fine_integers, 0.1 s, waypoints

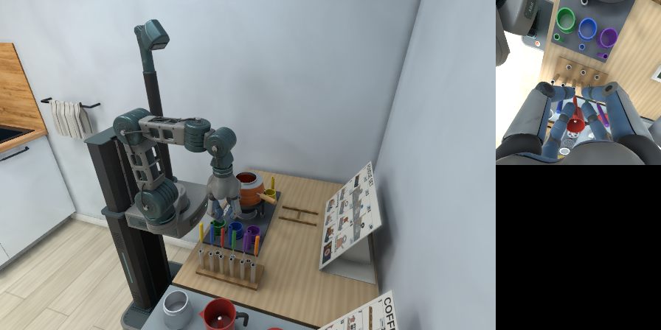R 380 -162 1096, 0 0 -100, 90 -43 0, 24, tips 0 -21 157, 21 0 157, 0 21 157, -21 0 157. Base. Camera 656 -794 1671, -26 83 -49, 95 30 0
38009,-16204,109555,-26522,-16810,-5,2364,0,-2116,15726,2102,0,15706,0,2148,15743,-2110,0,15736,0,0,0

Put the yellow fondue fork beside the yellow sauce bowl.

37188,-18267,111162,-27730,-14719,65,2397,0,-2119,15730,2128,0,15718,0,2184,15758,-2134,0,15742,4,4,-1
